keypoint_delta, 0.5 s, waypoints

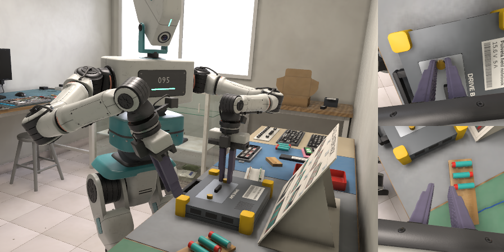R -21 341 773, 37 91 21, 50 0 -86, 28. L 147 434 1088, 0 100 0, 88 0 -47, 17. Base. Camera 492, 1 23 97, 100 -5 0

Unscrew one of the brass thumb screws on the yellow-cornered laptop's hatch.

R500500500 L500500500487500518513500483 B500500500
